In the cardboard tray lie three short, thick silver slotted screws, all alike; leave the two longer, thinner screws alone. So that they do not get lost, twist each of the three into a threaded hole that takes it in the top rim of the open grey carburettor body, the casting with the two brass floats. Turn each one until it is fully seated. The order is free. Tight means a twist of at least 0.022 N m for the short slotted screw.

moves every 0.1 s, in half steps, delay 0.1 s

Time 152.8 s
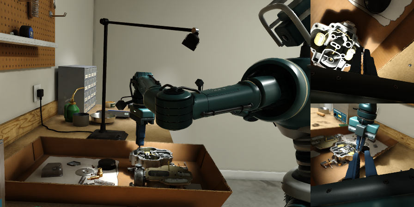C509 R518547509428521433432458560012e620556581 L489573480500600500478500598007e510528408

L500502500500610498500
L500502500500610498500
L500502500500608500500
L500502500500608500500e500492496
L500502500500602500500
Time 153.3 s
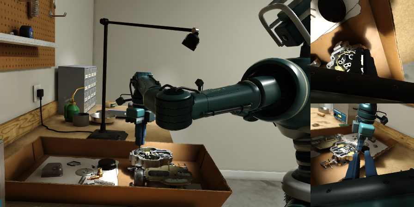C509 R518547509428521433432458560012e620556581 L489573479500600500573500568007e510528408

R500500500 L500502500500564500500
hold
hold
hold
L500500500500454500506
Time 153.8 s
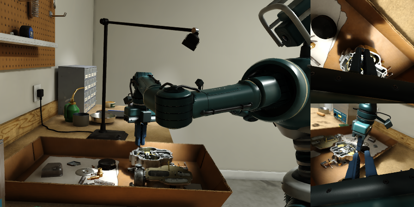C509 R518547509428521433432457560012e620556581 L489573479500600500589500545007e510527408

L500500500500408500500
L500500500500392500500
L500500500500390500500
L500500500500390500500
L500500500500392500500
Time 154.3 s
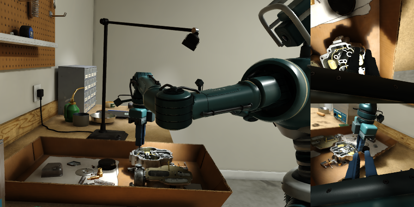C509 R518547509428521433432458560012e620556581 L489573479500600500513500599013e510528408

L500500500500392502500e500496498
L500500500500392502500
L500498500500390500500
L500500500500390500500
L500500500500392500500
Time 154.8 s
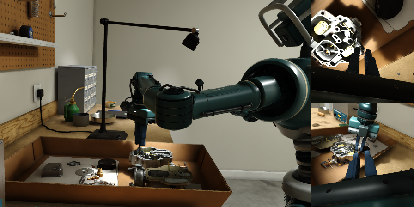C509 R518547509428521433432458560012e620556581 L489573479500600500421500562013e510528408

L500500500502392500500
L500500500500390500500
L500500500500390500500
L500500502500392500500e500496498
L500500500500392500500
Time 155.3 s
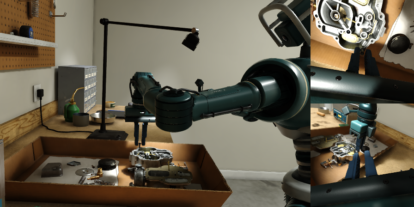C509 R518547509428521433432457560012e620556581 L489573480500600500407500463013e510529408

L500500500500392502500
L500502500500390500500
L500500500500390500500
L500500500500392500500
L500500500500392500500
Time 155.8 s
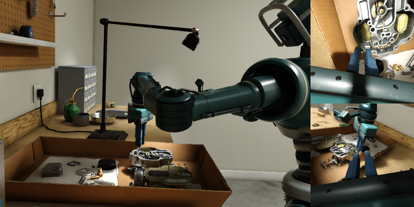C509 R518547509428521433432458560012e620556581 L489573479500600500484500401013e510530409

L500500500500390502500
L500500500500392502500e500496498
L500500500502392500500
L500498500502390500500
L500500500500390500497
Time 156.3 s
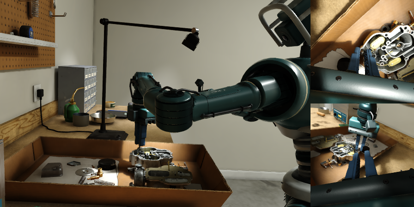C509 R518547509428521433432458560012e620556581 L489573479500600500578500437013e510530408

L500500500500392500500
L500500500500408500497
L500500500500484500500
L500500500500564500500
L500500500500602500500
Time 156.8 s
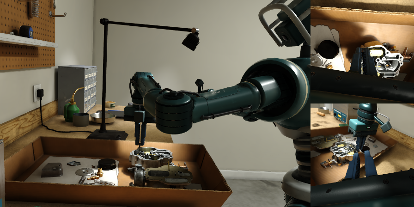C509 R518547509428521433432458560012e620556581 L489573479500600500595500468007e510531409

L500500500500610500497e498490500
L500500500500608500500
L500500500500608500500
L500502500500610500500
L500502500500610500500
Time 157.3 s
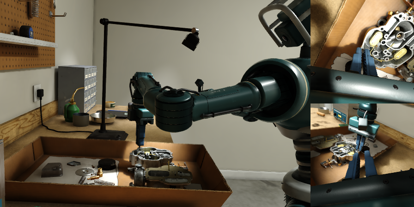C509 R518547509428521433432458560012e620556581 L489573479500600500520500402006e510529408

L500502500500608500500
L500502500498608500500
L500502500498608500500
L500502500500608498500
L500502500500610498500
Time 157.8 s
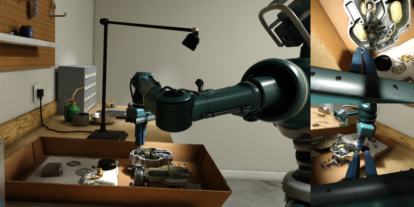C509 R518547509428521433432457560012e620556581 L489573479500600500426500433006e510529408

L500502500500610500500e500494498
L500502500500608500500
L500502500498608500500
L500502500498608500500
L500502500500610498500
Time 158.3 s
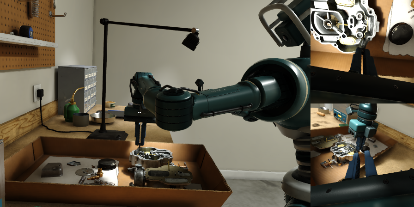C509 R518547509428521433432458560012e620556581 L489573480500600500405500530006e510529408

L500502500500610498500
L500502500500610500500
L500502500500608500500
L500502500500608500500e500492496
L500502500500608500500
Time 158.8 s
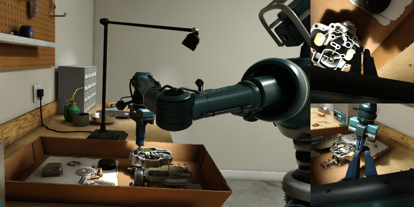C509 R518547509428521433432458560012e620556581 L489573480500600500478500598006e510528408

L500502500500608500500
L500502500498610500500
L500502500498610500500
L500502500500608500500
L500502500500602500500
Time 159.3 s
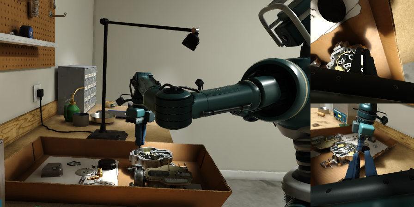C509 R518547509428521433432457560012e620556581 L489573480500600500573500568006e510528408

L500502500500562500500
L500502500500522500500
hold
hold
L500500500500452500506
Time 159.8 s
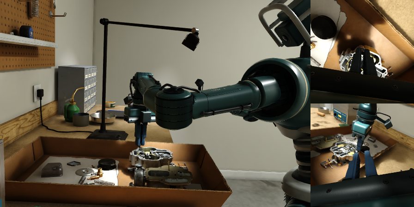C509 R518547509428521433432457560012e620556581 L489573480500600500590500544006e510528408

L500500500500406500500
L500500500500392500500e500496498
L500500500500390500500
L500500500500390500500
L500500500500392502500
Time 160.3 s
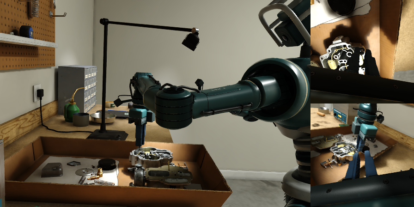C509 R518547509428521433432457560012e620556581 L489573480500600500514500599012e510528408

L500500500500390502500
L500500500500390500500
L500498500502392500500
L500500500500392500500
L500500500500390500500e500498498
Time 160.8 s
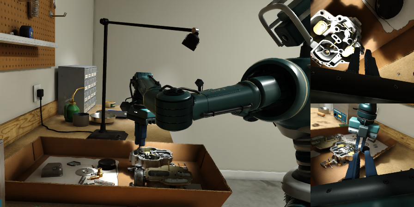C509 R518547509428521433432458560012e620556581 L489573479500600500421500562012e510529408

L500500500500390500500
L500500500500392500500
L500500500500392500500
L500500500500390500500
L500500500500390500500
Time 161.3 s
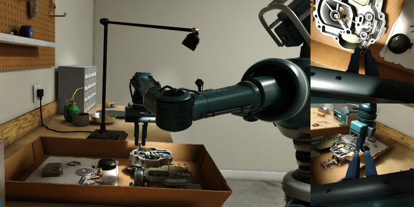C509 R518547509428521433432458560012e620556581 L489573479500600500407500463012e510529408

L500500500500392500500e500496498
L500500500500392502500
L500500500500390502500
L500502500500392500500
L500500500500392500500
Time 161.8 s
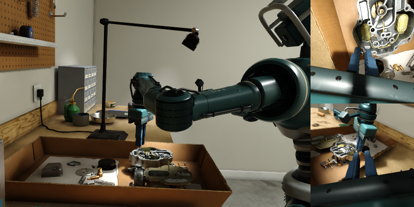C509 R518547509428521433432457560012e620556581 L489573479500600500485500401012e510529408

L500500500500392500500
L500500500502392500500
L500500500502390500500e500496500
L500500500500390500500
L500500500500390502497
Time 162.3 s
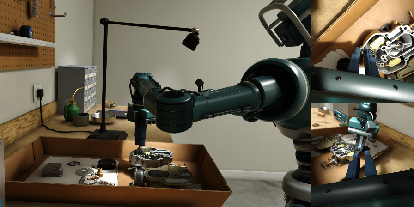C509 R518547509428521433432457560012e620556581 L489573479500600500578500437012e510530408

L500500500500392502497
L500500500500408500497
L500500500500482500497
L500500500500564500500
L500500500500602500500
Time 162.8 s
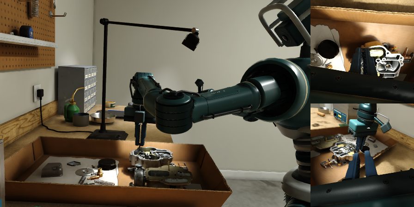C509 R518547509428521433432458560012e620556581 L489573479500600500595500468007e511531409

L500500500500610498500
L500500500500610498500e498492502
L500500500500608500500
L500500500500608500500
L500500500498610500500
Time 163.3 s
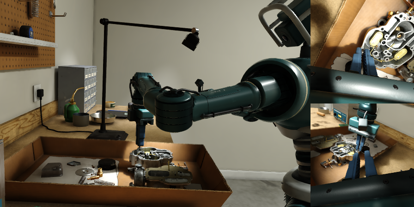C509 R518547509428521433432458560012e620556581 L489573479500600500520500402007e510529408

L500500500498610500500
L500500500500608500500
L500500500500608498500
L500500500500610498500
L500500500500610500500
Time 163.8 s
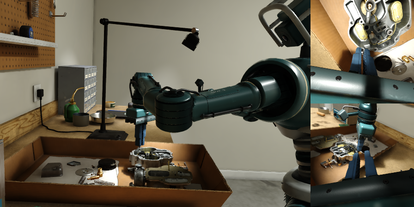C509 R518547509428521433432458560012e620556581 L489573480500600500425500433007e510530408

L500500500500610500500e500492496
L500500500498610500500
L500500500498608500500
L500500500500608500500
L500500500500608500500
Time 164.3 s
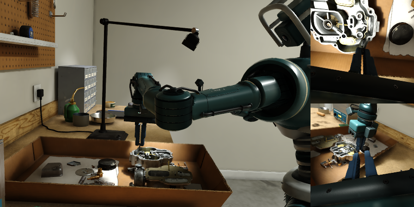C509 R518547509428521433432458560012e620556581 L489573480500600500405500531007e510529408

L500500500500608500500
L500500500500610500500
L500500500500610500500
L500500500500608500500
L500500500500608500500
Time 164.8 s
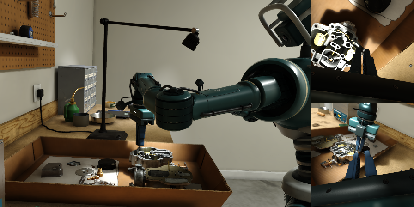C509 R518547509428521433432458560012e620556581 L489573480500600500478500598007e510529408

L500500500500610500500e500494498
L500500500500608500500
L500500500500608500500
L500500500500610500500
L500500500500602500500
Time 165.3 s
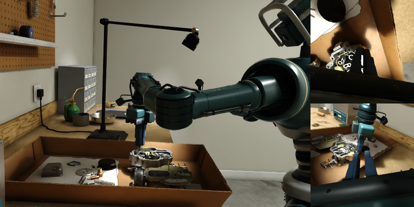C509 R518547509428521433432458560012e620556581 L489573479500600500573500568007e510528408

L500500500500562500500
L500500500500522500500
hold
hold
L500500500500452500506
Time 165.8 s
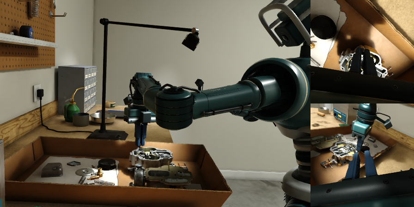C509 R518547509428521433432458560012e620556581 L489573479500600500590500544007e510528408

L500500500500406500500
L500500500500392500500e500496498
L500500500500392500500
L500500500500390500500
L500500500500390500500
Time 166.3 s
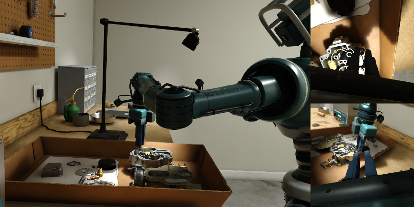C509 R518547509428521433432457560012e620556581 L489573479500600500514500599013e510528408

L500500500500392500500
L500500500500392500500
L500500500500390500500
L500500500500390500500e500496498
L500500500500392502500
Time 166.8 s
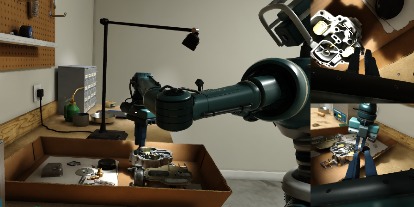C509 R518547509428521433432458560012e620556581 L489574479500600500421500562013e510528408

L500500500500392500500
L500500500500392500500
L500500500500390500500
L500500500500392500500
L500500500500392500500
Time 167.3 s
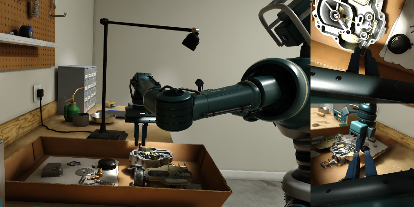C509 R518547509428521433432458560012e620556581 L489573479500600500407500463013e510529408

L500500500500390500500
L500500500500390500500e500498498
L500500500500392500500
L500500500500392500500
L500500500500392500500
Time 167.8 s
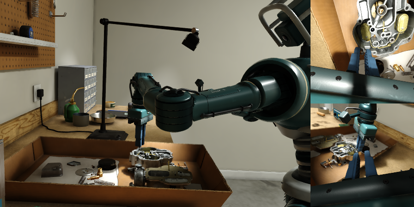C509 R518547509428521433432458560012e620556581 L489573479500600500485500401013e510530408

L500500500500392502500
L500500500500390502500
L500500500500390500500e500496498
L500500500502390500500
L500500500502392502497
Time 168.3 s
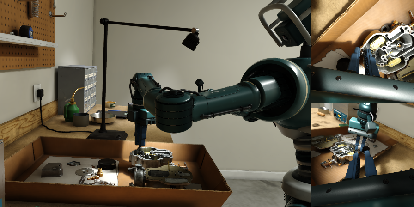C509 R518547509428521433432457560012e620556581 L489573479500600500578500437013e510530408

L500500500500392500497
L500500502500406500497
L500500500500484500497
L500500500500566500500
L500500500500602500500
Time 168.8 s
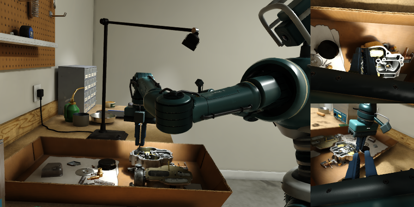C509 R518547509428521433432458560012e620556581 L489573480500600500594500467007e511530409

L500500500500608500500
L500500500500608500500
L500500500498610500500e498492500
L500500500498610500500
L500500500500608498500
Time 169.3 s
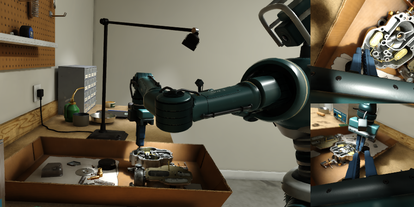C509 R518547509428521434432458560012e620556581 L489573480499600500520500402007e510529408

L500500500500608498500
L500500500500610500500
L500500500500610500500
L500500500498608500500
L500502500498608500500
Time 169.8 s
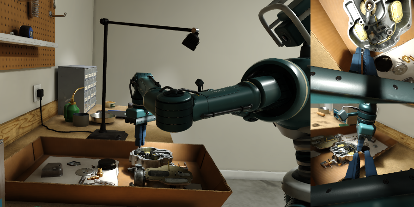C509 R518547509428521433432457560012e620556581 L489574480500600500425500433007e510529408

L500502500500610500500
L500500500500608500500e500490496
L500500500500608500500
L500500500500610500500
L500500500500610500500
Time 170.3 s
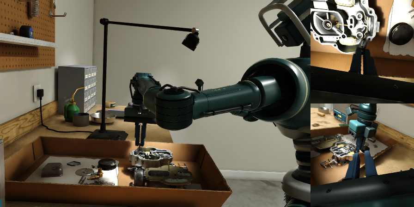C509 R518547509428521433432457560012e620556581 L489574479500600500405500531007e510528408

L500500500498608500500
L500500500498608500500
L500502500500608500500
L500502500500608500500
L500502500500610500500
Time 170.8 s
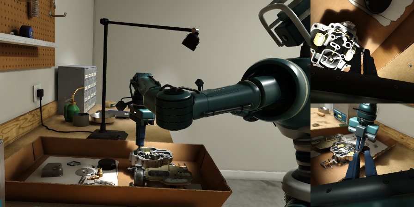C509 R518547509428521433432457560012e620556581 L489574480500600500478500598007e510528408

L500502500500610498500
L500502500500608500500
L500502500500610500500
L500502500498610500500e498492502
L500502500498600500500
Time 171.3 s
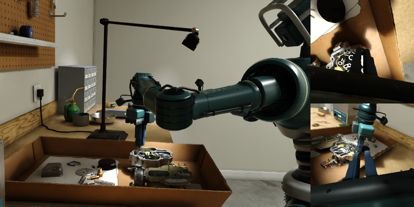C509 R518547509428521433432457560012e620556581 L489574480500600500573500568007e510528408

L500502500500562500500
L500502500500522500500
hold
hold
L500500500500452500506
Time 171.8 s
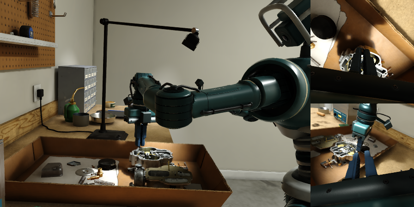C509 R518547509428521433432458560012e620556581 L489574480500600500590501545007e510527408

L500500500502406500500
L500500500502392500500
L500500500500392500500
L500500500500392500500
L500500500500390500500
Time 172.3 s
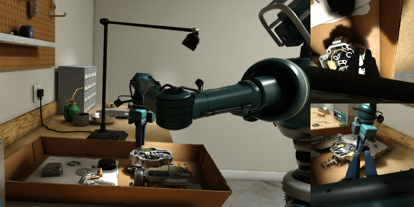C509 R518547509428521433432458560012e620556581 L489574480500600500514500599013e510528408

L500500500500390500500
L500500500500392500500e500496498
L500500500500392500500
L500498500500390502500
L500500500500390500500
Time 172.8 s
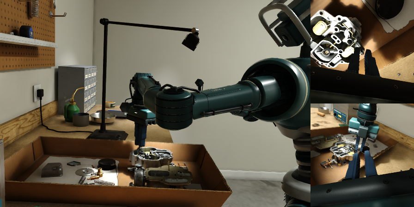C509 R518547509428521433432457560012e620556581 L489574479500600500421500562013e510528408

L500500500500392500500
L500500500500392500500
L500500500500390500500
L500500500500390500500
L500500500500392500500e500498498
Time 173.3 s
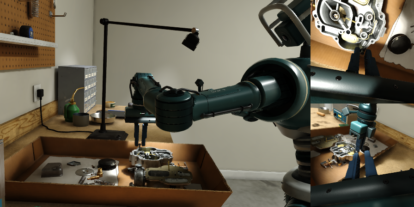C509 R518547509428521433432458560012e620556581 L489574479500600500407500463013e510530408

L500502500500392500500
L500500500500390500500
L500500500500392500500
L500500500500392502500
L500500500500392502500
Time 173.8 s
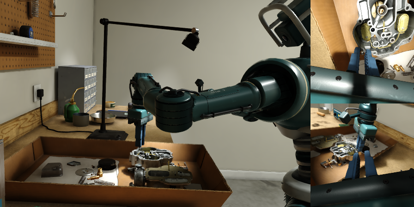C509 R518547509428521433432458560012e620556581 L489574479500600500484500401013e510530408

L500500500500390500500e500496498
L500500500502390500500
L500500500502390500500
L500500500500392500500
L500500500500392500497
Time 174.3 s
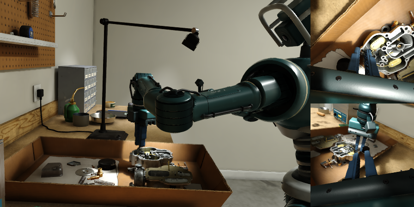C509 R518547509428521433432457560012e620556581 L489574479500600500578500437013e511530408

L500500500500392500497
L500500500500406500497
L500500500500482500500
L500500500500566500500
L500500500500602500500e500492496
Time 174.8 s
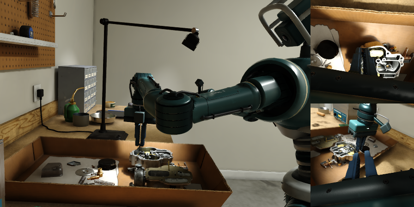C509 R518547509428521433432458560012e620556581 L489574479500600500595500468007e511531409

L500500500500610500500
L500500500500610500500
L500500500500608500500
L500500500500608500500
L500500500500610500500
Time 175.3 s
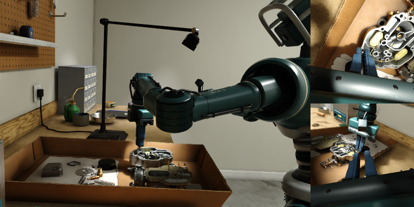C509 R518547509428521433432458560012e620556581 L489574479500600500520500402007e511530408

L500500500498610500500
L500500500498608500500
L500500500500608498500
L500500500500610498500e500494496
L500500500500610500500
